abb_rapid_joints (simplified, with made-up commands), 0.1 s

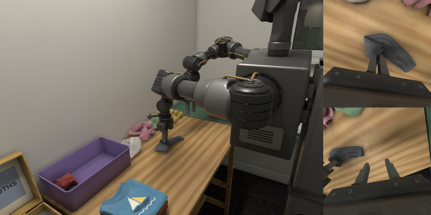R joints 102 38 -113 110 -72 4 -5, 493 -273 162, 0 0 -100, -25 -97 -1, 45. L joints 88 -20 -124 52 -65 17 -6, 545 -59 57, 0 5 -100, 13 -99 -5, 7. Torso joints 756. Base. Camera -29 792 662, 53 -76 -37, -83 -55 -4
T_ROB_R: MoveAbsJ [102.0,38.0,-112.7,110.2,-72.2,3.7,-4.5], v10, fine, tool0;
T_ROB_R: g_MoveTo 44.9;
T_ROB_L: MoveAbsJ [88.2,-20.1,-123.5,52.4,-65.0,17.1,-6.3], v10, fine, tool0;
T_ROB_L: g_MoveTo 6.7;
Set_torso [756.3];
Set_base [0.0,0.0,0.0];

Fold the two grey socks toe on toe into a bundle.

T_ROB_L: MoveAbsJ [86.2,-21.4,-124.6,49.1,-64.6,17.2,-7.6], v150, fine, tool0;
T_ROB_L: g_MoveTo 6.8;
Set_base [-0.1,0.0,0.0];
